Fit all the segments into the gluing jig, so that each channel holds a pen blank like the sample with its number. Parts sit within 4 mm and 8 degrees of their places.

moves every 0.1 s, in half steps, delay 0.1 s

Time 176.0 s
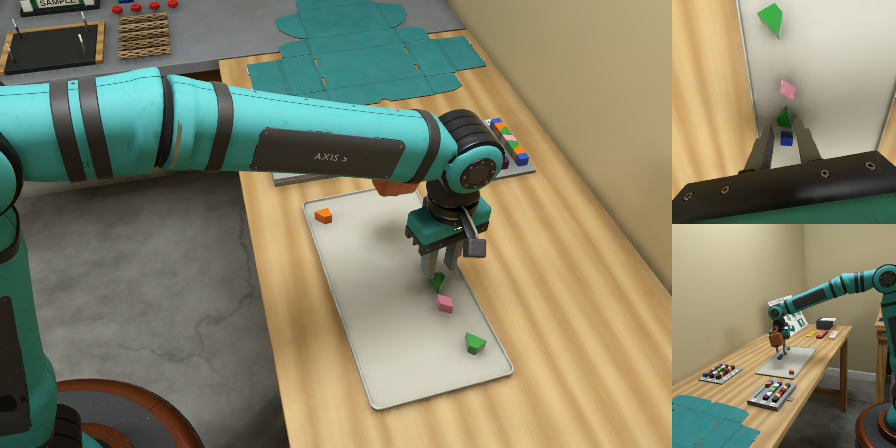C546 R542682399500600500410500456029

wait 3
R496496503
hold
hold
R497498501
hold
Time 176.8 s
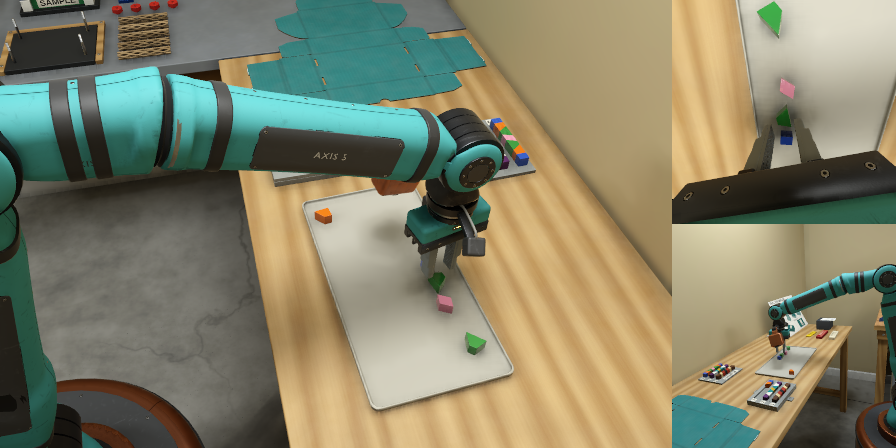C546 R542682400500600500410500456029

hold
R497508501
R497518501
R497526501
R497526501
R498520499
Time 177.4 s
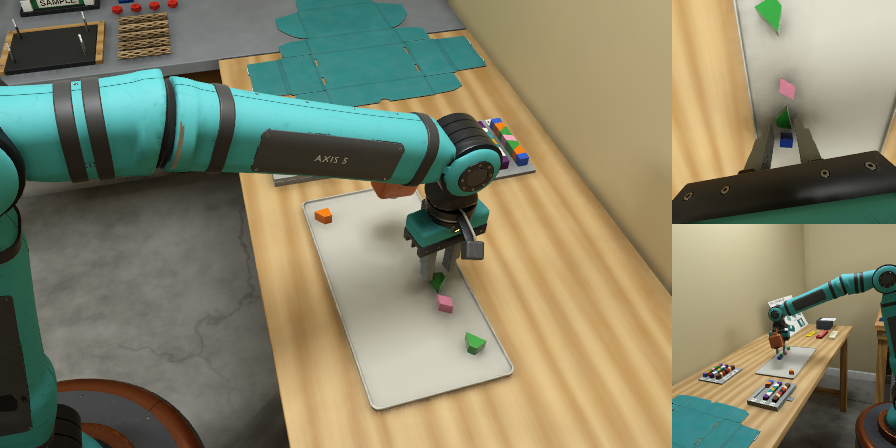C546 R542684400500600500410500456029

hold
hold
R497498501
R497498501500500500485
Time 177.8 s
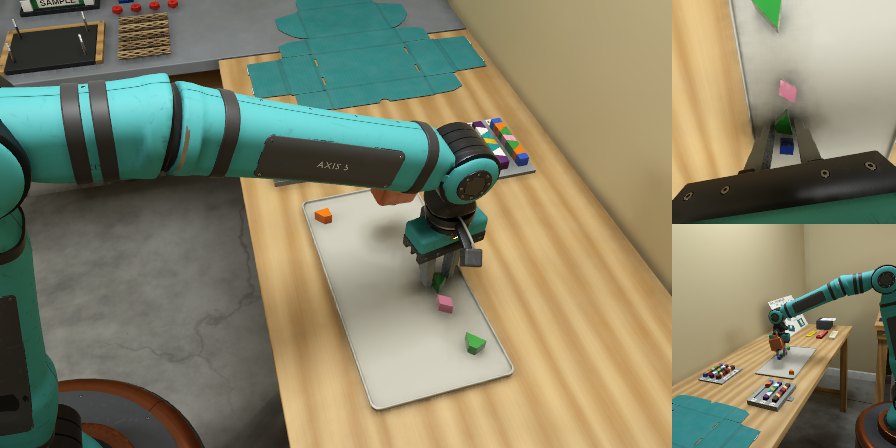C546 R542687400500600500410500456029

hold
hold
hold
R498498499501500498495
hold
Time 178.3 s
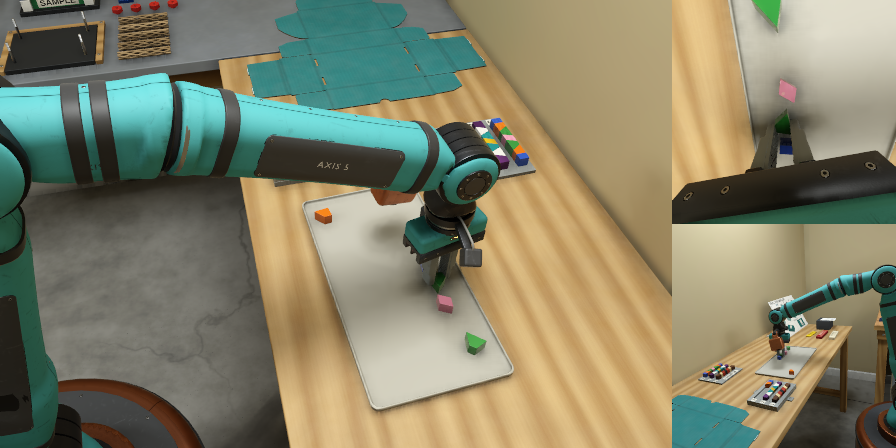C546 R542687400500600500410500456018

hold
hold
R497468501
R496442504
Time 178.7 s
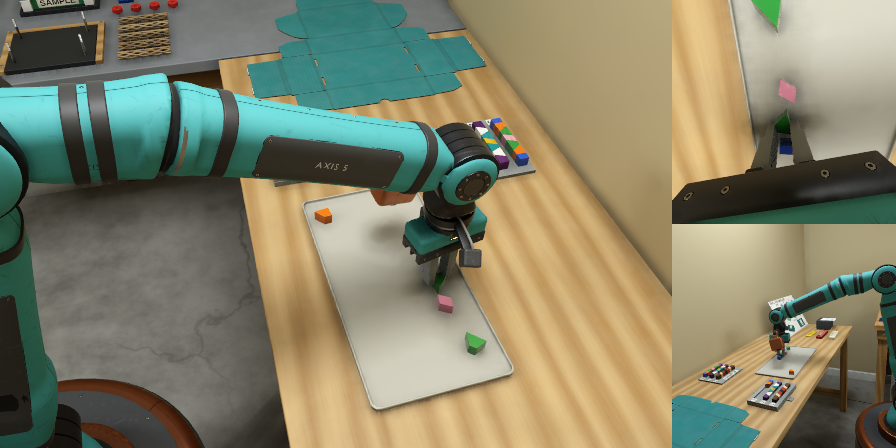C546 R542687400500600500410500456018

R485432522501502498500
R471444546501504498500
R450462584502508496500
R433470616503510495500
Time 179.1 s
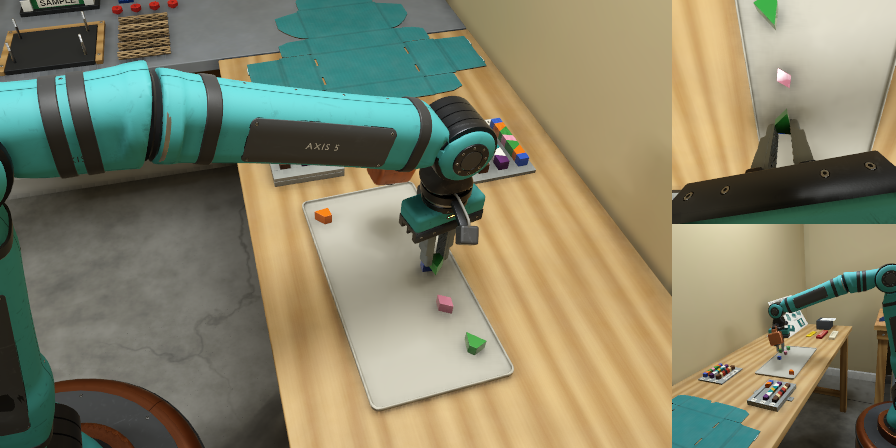C546 R540678404501600501410501457018

R419478639503510493500
R412484647504510491500
R409488650504510491500
R410490651506512492500
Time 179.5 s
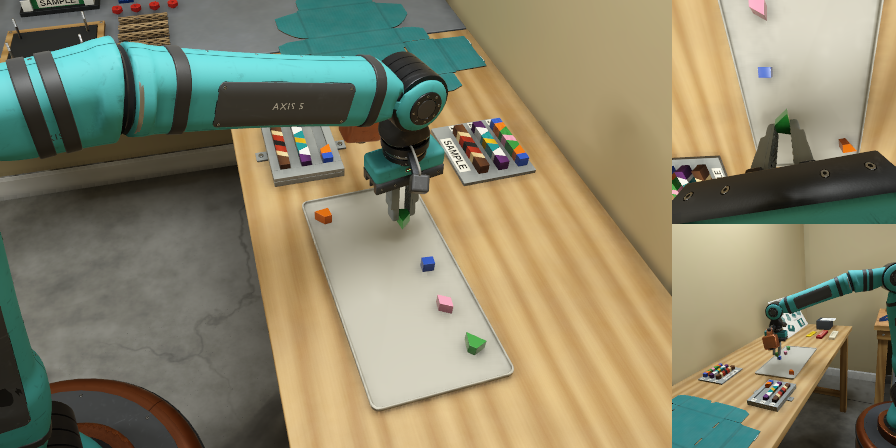C546 R527675426505600501407505462018

R410494652506512491500
R412500651505512491500
R411504651505512491500
R412508650505512491500
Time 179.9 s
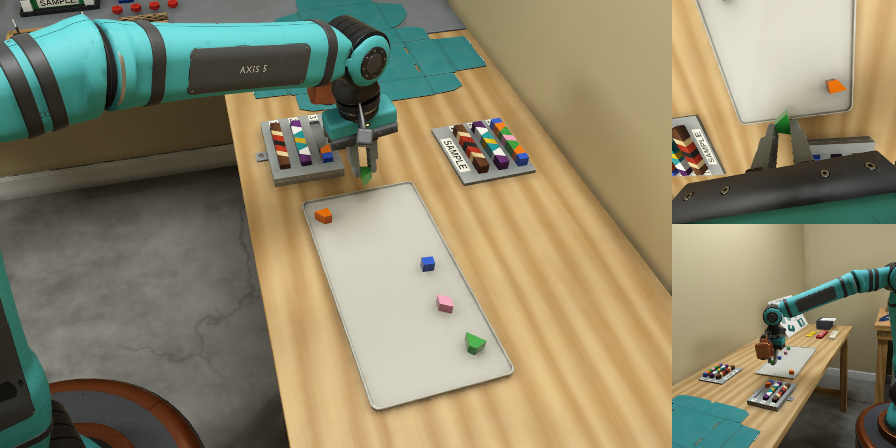C546 R513674451511599503406511469018

R416510641504510493500
R422514629504510493500
R439520599
R456524571503506495500
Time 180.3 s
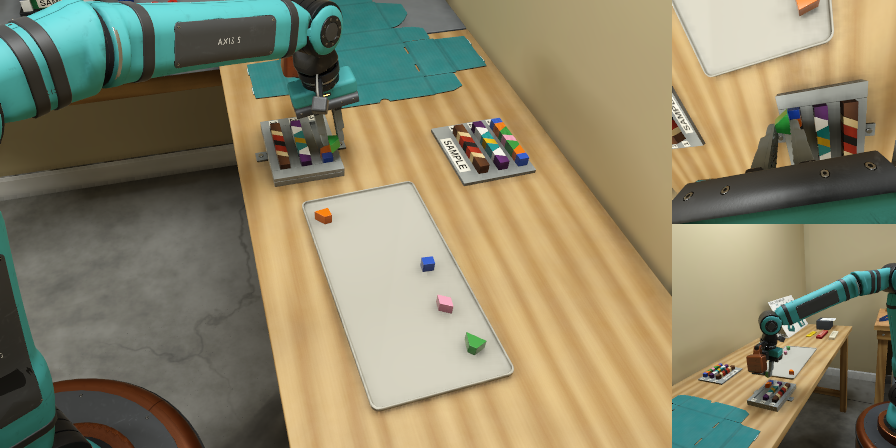C546 R499676475516599503404516476018

R478520540
hold
hold
hold
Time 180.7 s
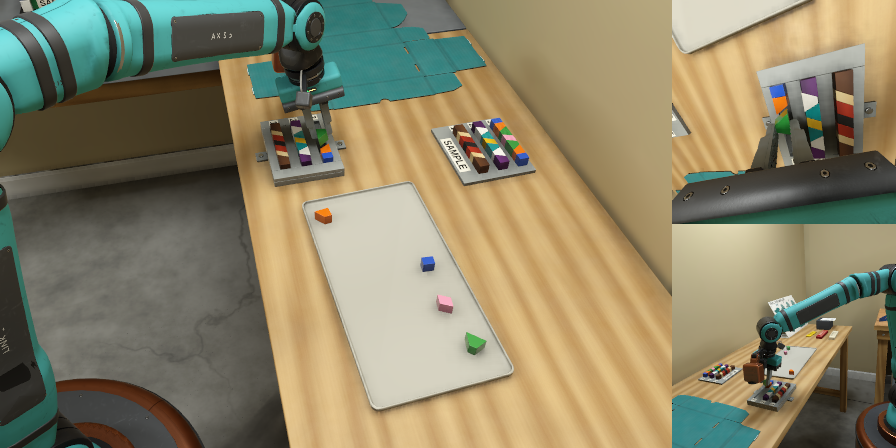C546 R496679481517598504404518477018

R499498498
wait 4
R501496496
hold
hold
R501498496
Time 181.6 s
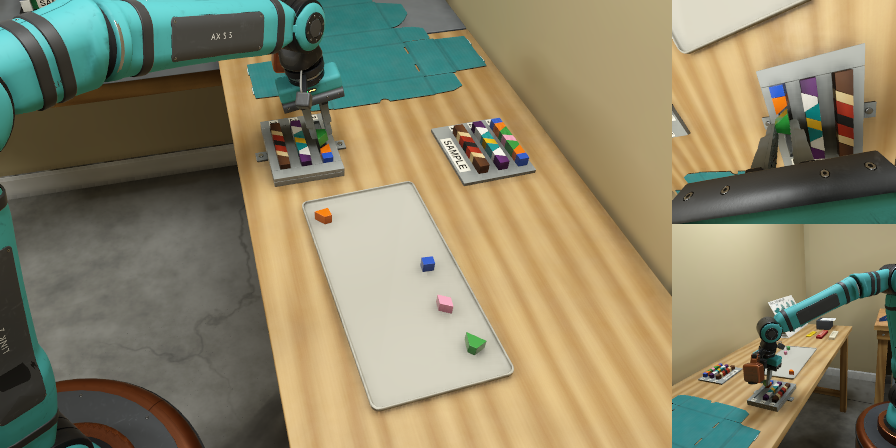C546 R496679480517598504404518477018

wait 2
R500500498
R499504498500498500500
R499508498
R499510498
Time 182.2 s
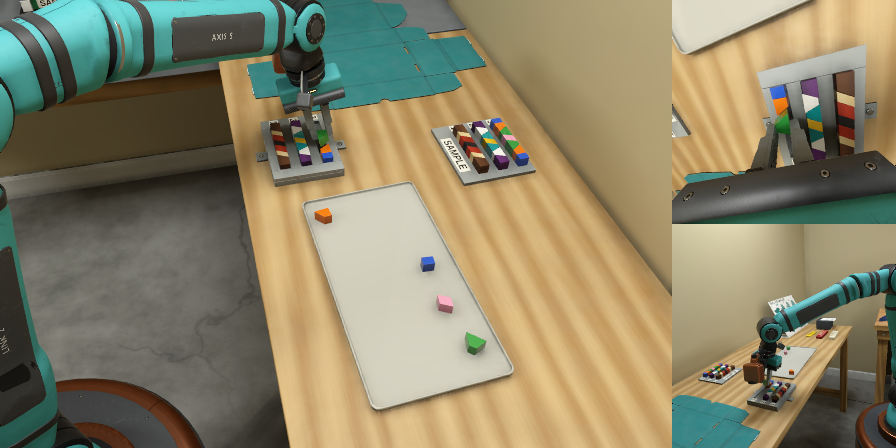C546 R496680480517598504404518477018

R500512498
R500512498
R499512498
R497508497
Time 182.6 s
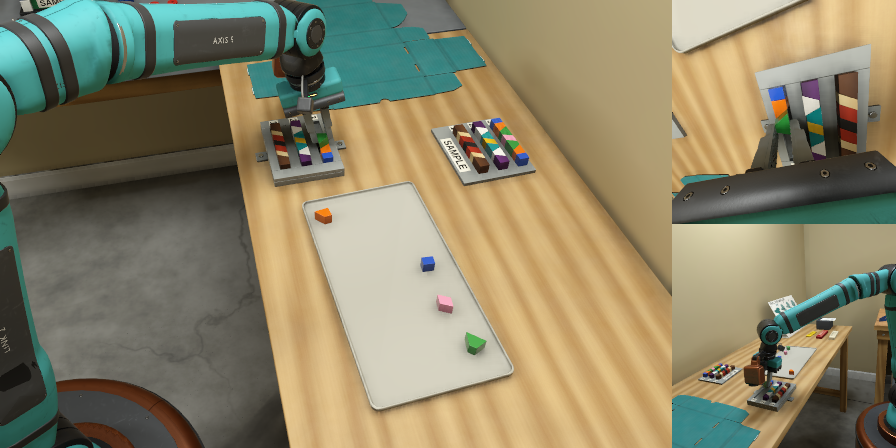C546 R496682480517598504404518476018

R495506497499500504500
R497504495498500510500
R501504496496500517500
R503504495494500523500
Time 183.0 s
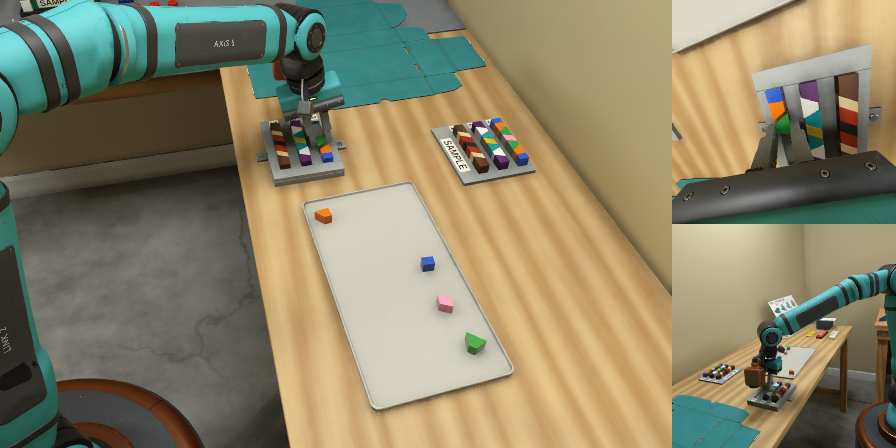C546 R496683480516599504404516476018

R503506497494500523500
R503504497495500519500
R500504498497500514500
R500500498
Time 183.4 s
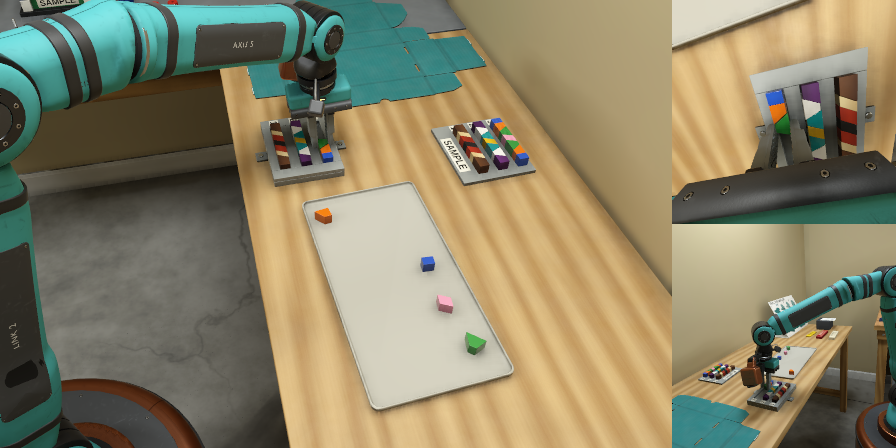C546 R496685480503600501403503476018

hold
hold
R500498498500500500510
R500498498500500500508
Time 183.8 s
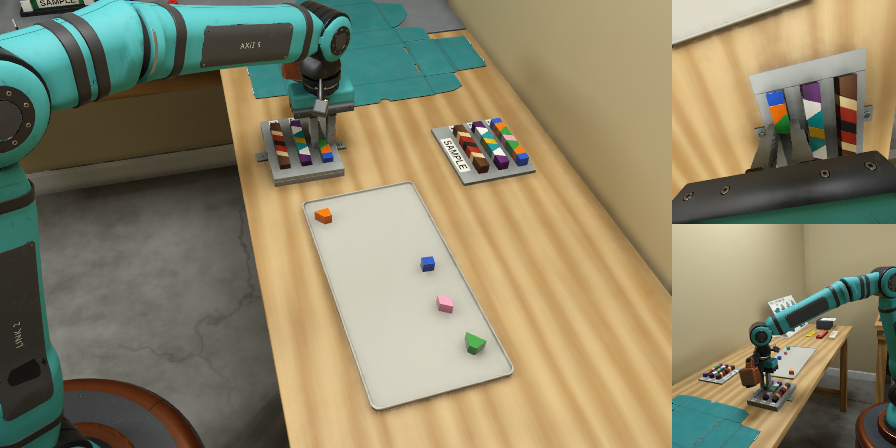C546 R496685480500600500403500476018

hold
hold
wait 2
R499474498
R501454494500500500503
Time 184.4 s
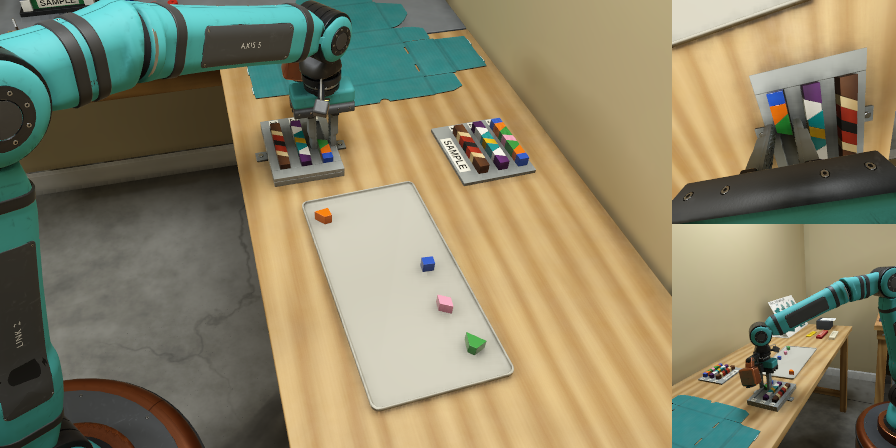C546 R496685480500600500403500476026

R510444476
R522454452500502500500
R543466416
R559476387500504500500
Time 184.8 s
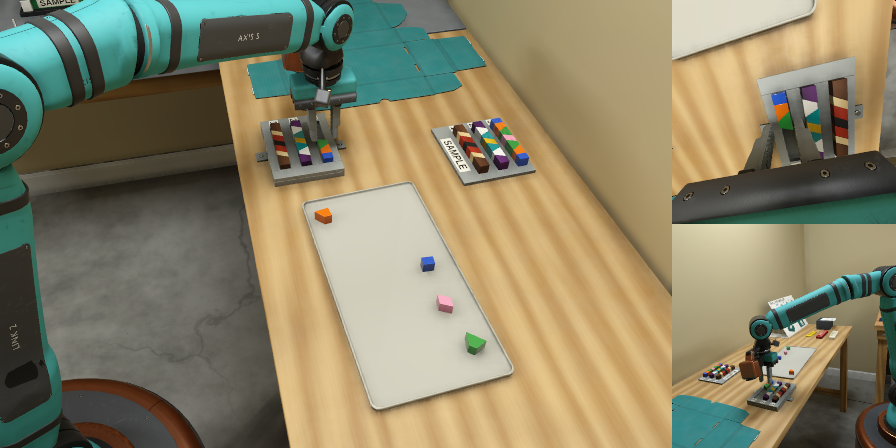C546 R498678477500600500403500476029

R570484365500506500500
R574488355500506500500
R575492351500506500500
R578494349500506500500
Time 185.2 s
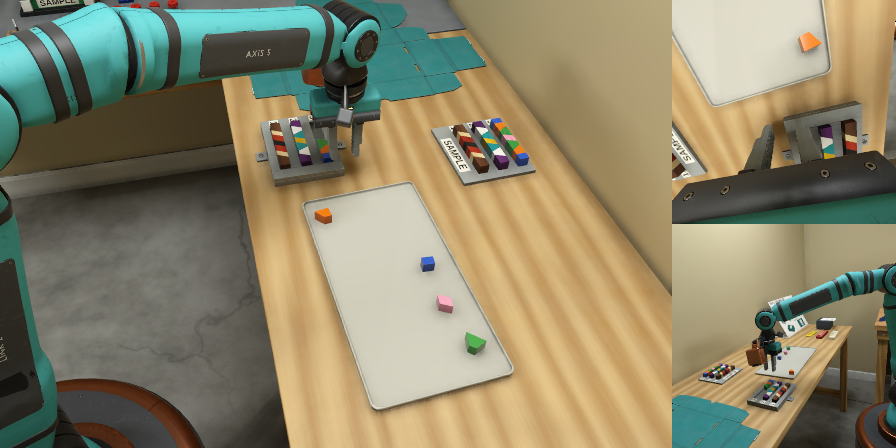C546 R508675457500600500402500479029

R577496349498506500500
R578500349498506498500
R576504350498506498500
R577506350498506498500
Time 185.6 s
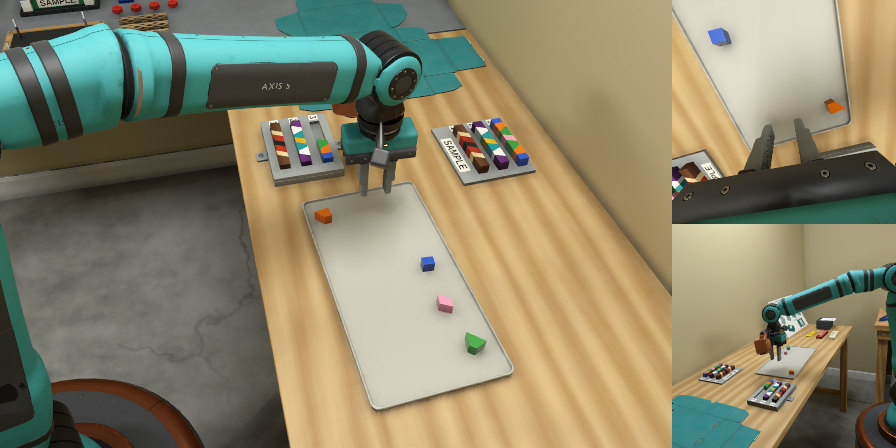C546 R522675430500600501402500482029

R575508351498506500500
R576512353
R571514360498504500500
R566518373498504500500
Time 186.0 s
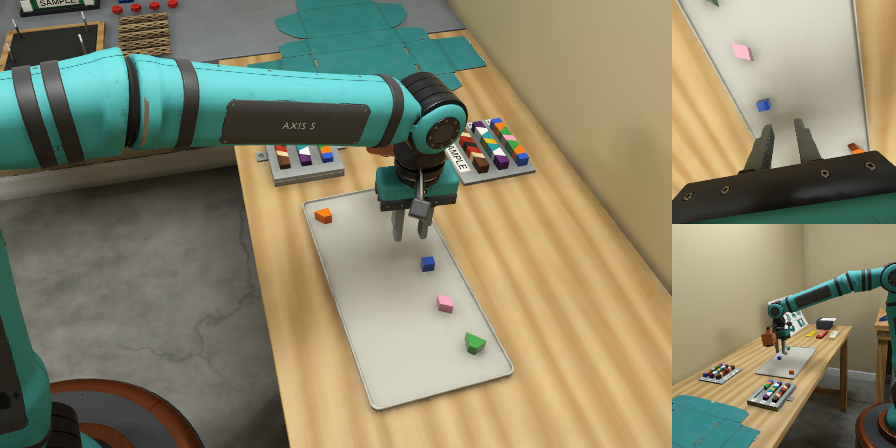C546 R533676409500600501401500485029

R552522399
R537526428
R520520460498502498500
hold
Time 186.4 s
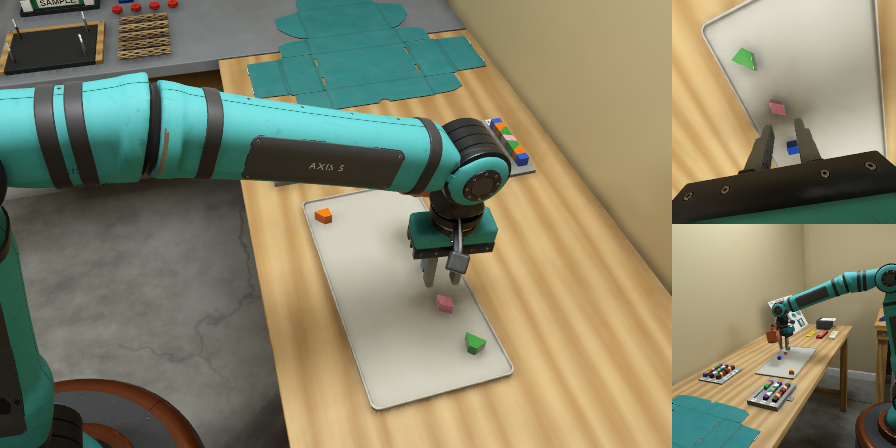C546 R543681390499600501401499487029

hold
R498498500
hold
hold
hold
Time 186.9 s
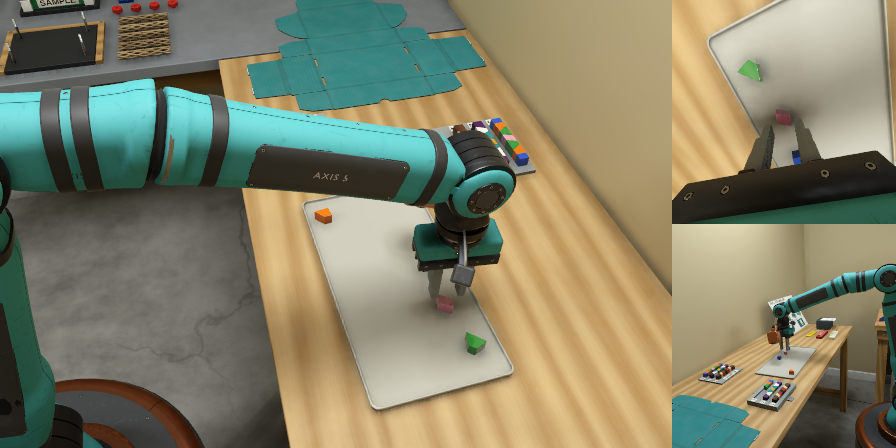C546 R544682389500600500401500488029

hold
hold
R496496501
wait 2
R498508502
R498520502500502500500
R498528502
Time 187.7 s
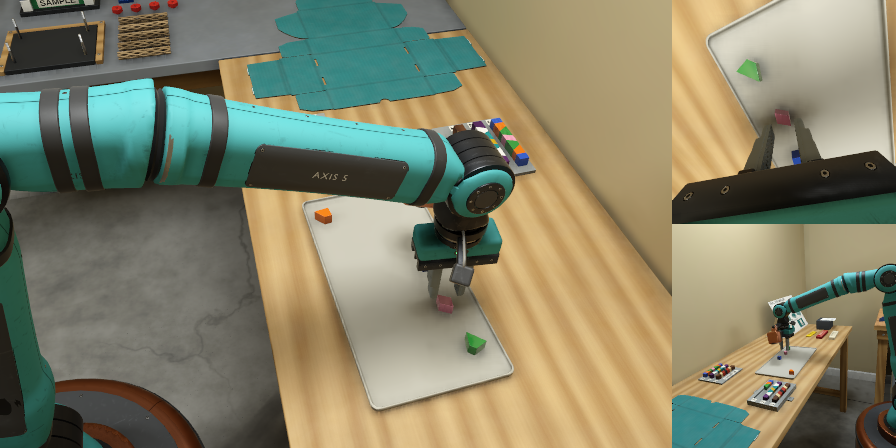C546 R544683389500600500401500488029

R498526502
R498518500
R498510500
R498504500
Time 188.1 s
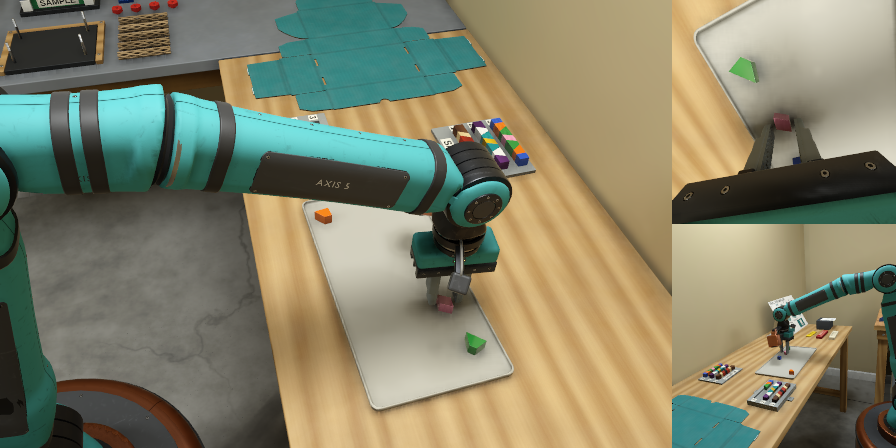C546 R544686389500600500401500488029

hold
R498498500500500500485
hold
hold
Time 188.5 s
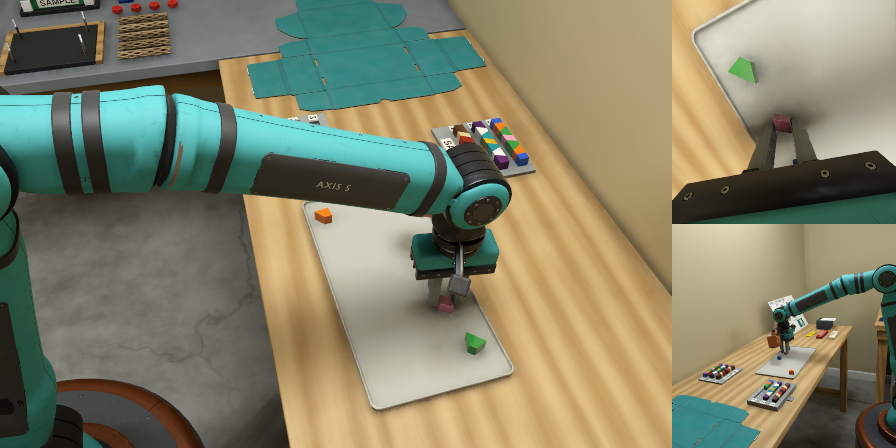C546 R544687389500600500401500488018

hold
hold
R498498502500500500495
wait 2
R496468500
R496442504
R485432522
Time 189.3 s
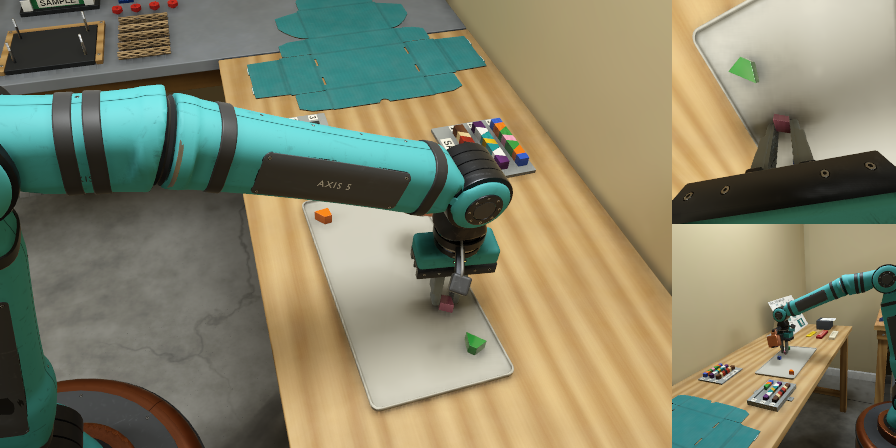C546 R544685389500600500401500488018

R472444549500498502500
R454462587500498504500
R438472617499496506500
R426478640499496508500
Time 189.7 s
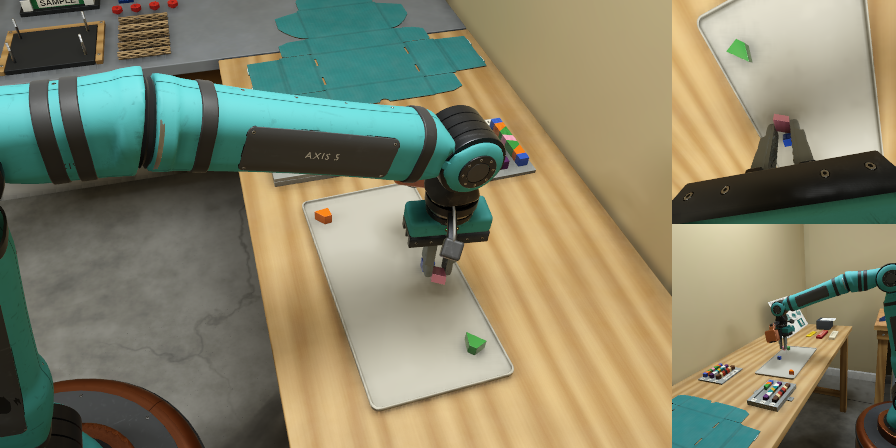C546 R539677398499600500401499488018

R420484651499494508500
R419488657501494508500
R417490658501494508500
R418494658500494510500
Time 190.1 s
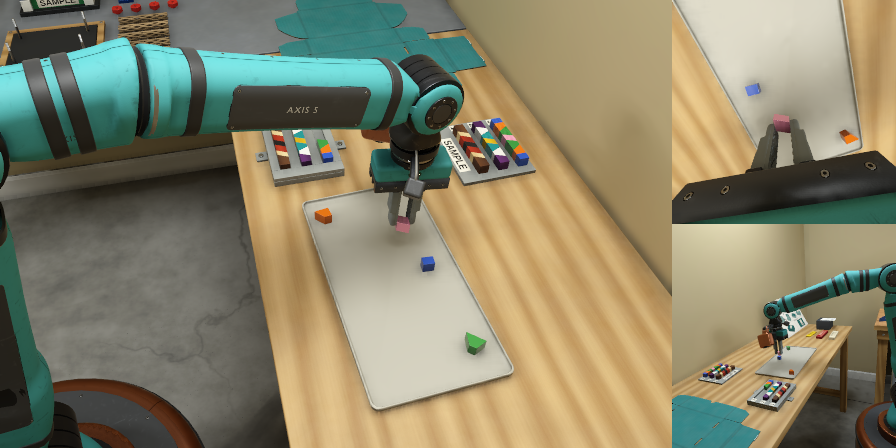C546 R526674425494600499401494484018

R417496655500494510500
R417498657500494510500
R418500656501494508500
R418504656501494508500
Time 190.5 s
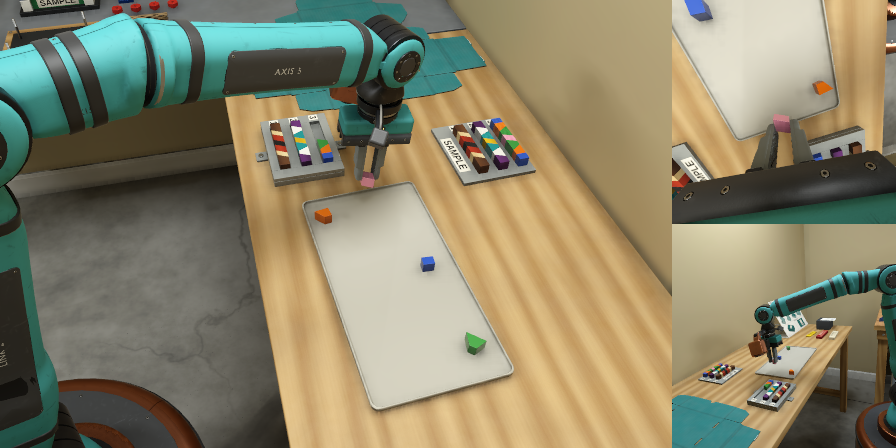C546 R512674451489599498402489481018

R419508655498494508500
R423512646498496508500
R431514633500496508500
R445520603501496506500
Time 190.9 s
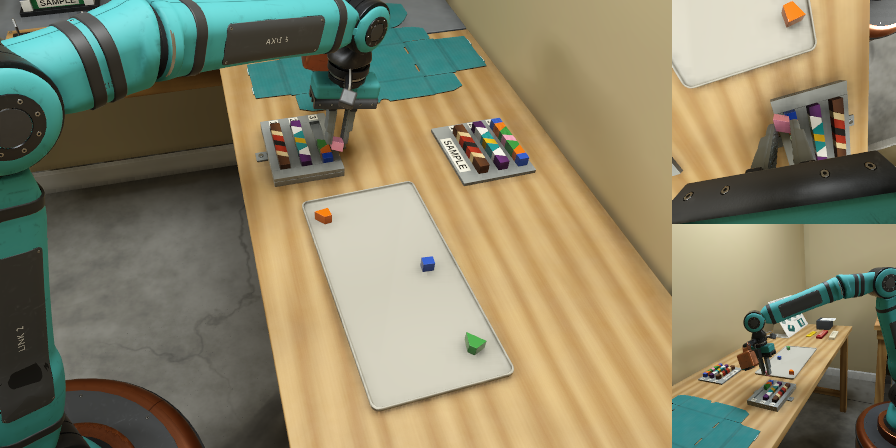C546 R501675473486599496403485479018

R461522573
R478518542
hold
R497502503
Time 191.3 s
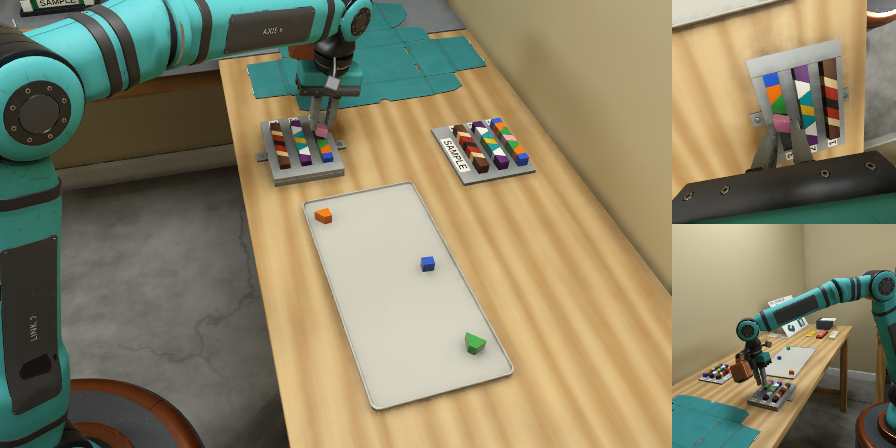C546 R495679485484599496404483477018

hold
hold
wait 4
R501496496
R501496494
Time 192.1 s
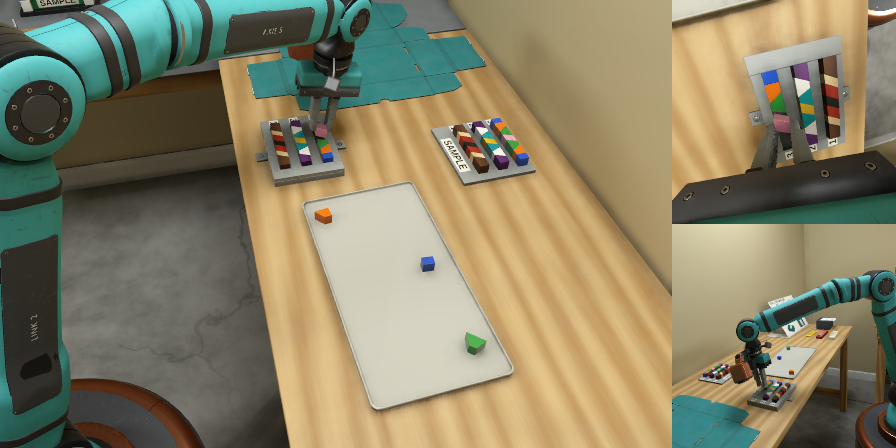C546 R495679485484599496404483477018

hold
hold
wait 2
R500500498
R498506500
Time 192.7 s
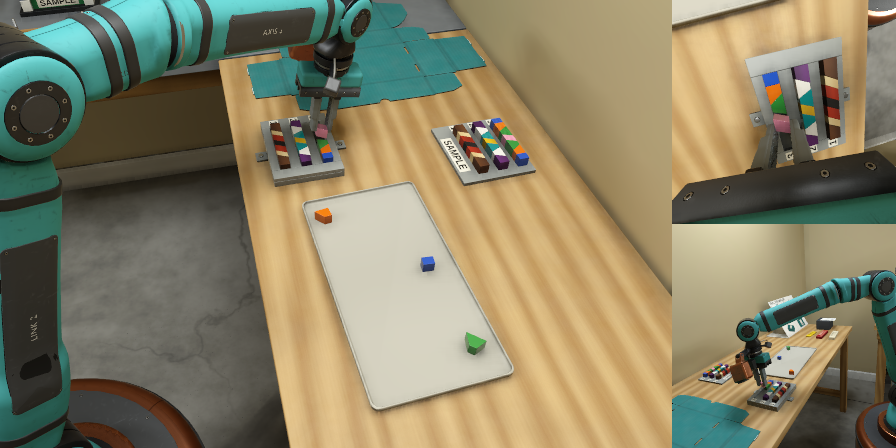C546 R495679485484599496404483477018

R498510500
R498512500
R500512498
R500512498
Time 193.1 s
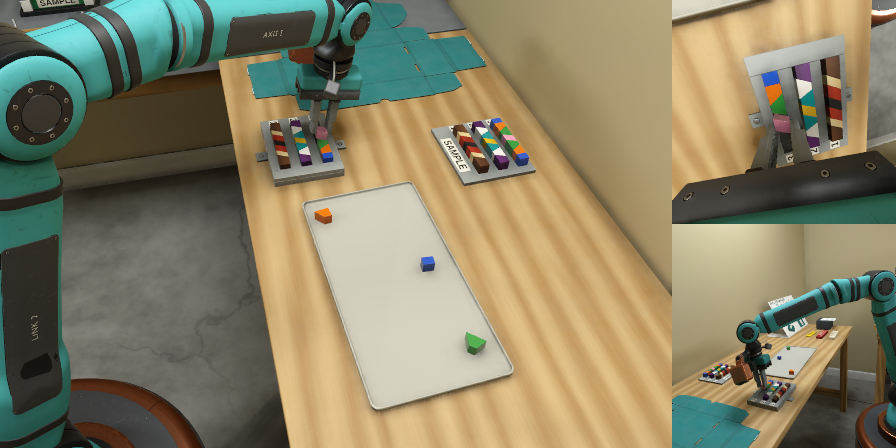C546 R495681485484599496404483477018

R500510498
R500508498
R502504499500498498500
R501504496502498492500
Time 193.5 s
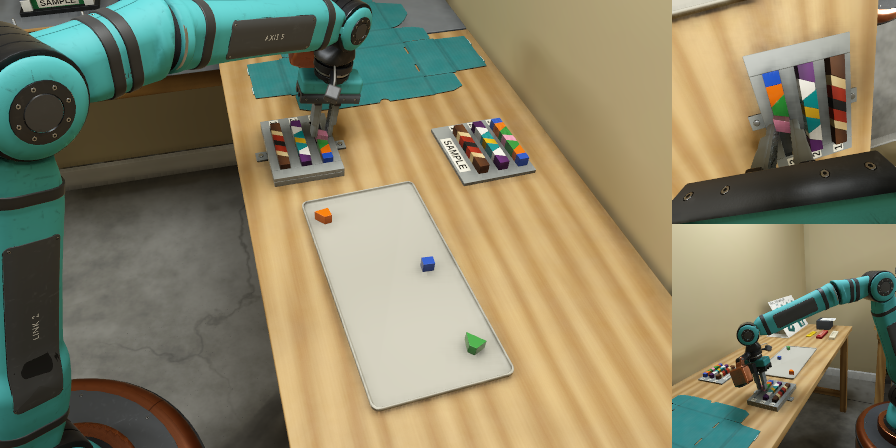C546 R495683485484599496404483477018

R499504496504498484500
R499506494506500477500
R499506496506500475500
R499504496507500479500
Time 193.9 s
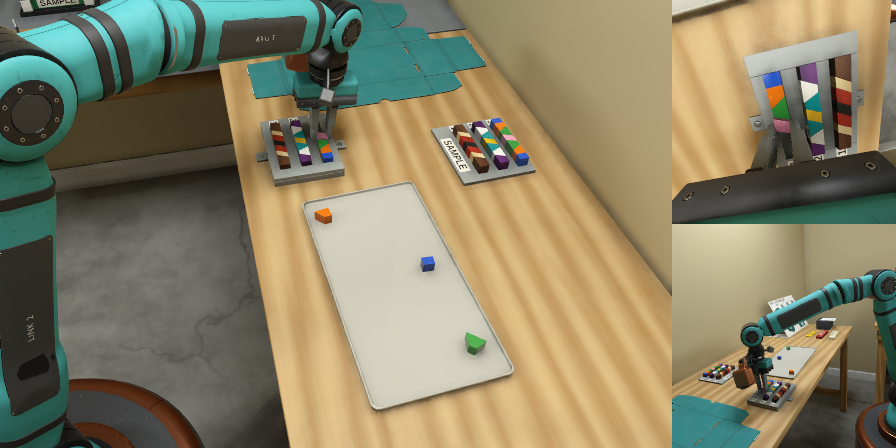C546 R495684485492600498403492476018

R499504498505500487500
hold
hold
hold
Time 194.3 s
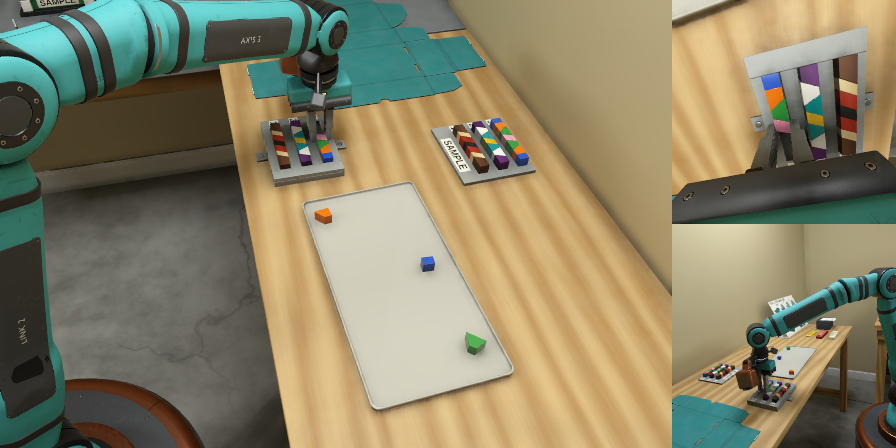C546 R495685484500600500403500476018

R500498498
hold
hold
hold
R499498498500500500510
R499498498500500500508
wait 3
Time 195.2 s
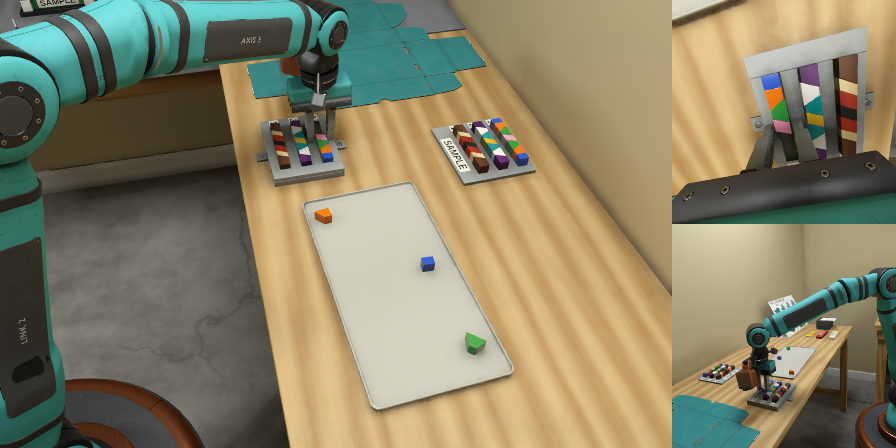C546 R495685484500600500403500476026

R500496498
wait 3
R499474498
R499454494500500500503
R508446477500496500500
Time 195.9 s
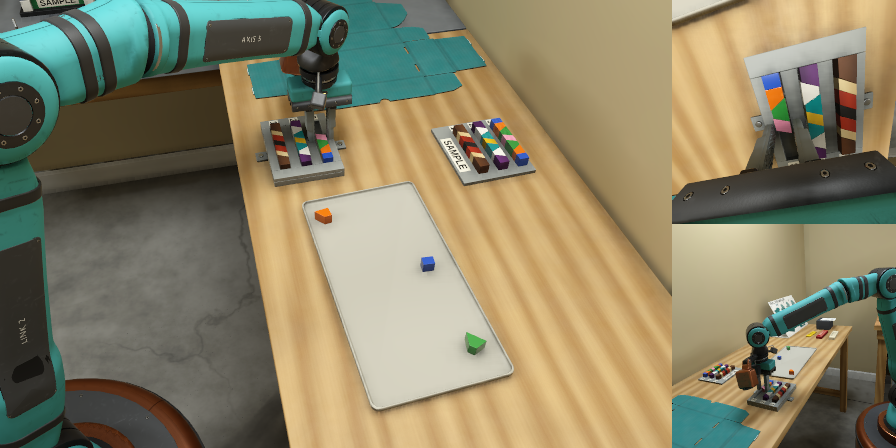C546 R495684484500600500403500476027

R520456451500490500500
R541470418500484500500
R555478386500478500500
R565484365500474500500
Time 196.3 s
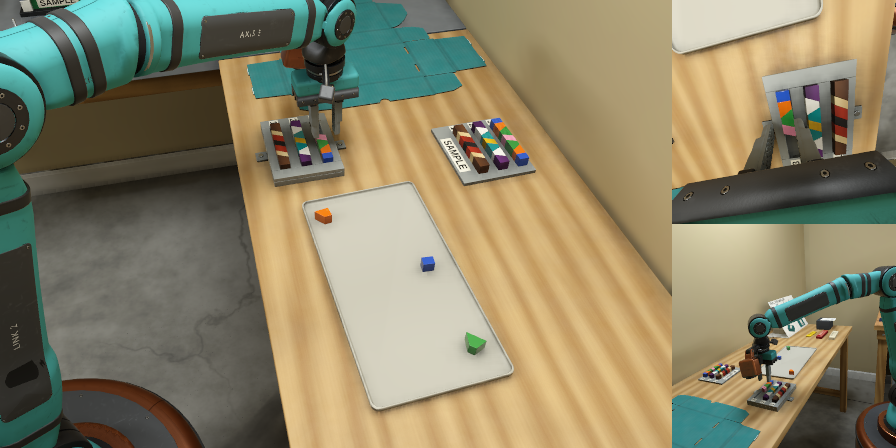C546 R499677476500600500404500470029

R569488354500472500500
R571490354500470500500
R571492352500470500500
R573494351498470499500
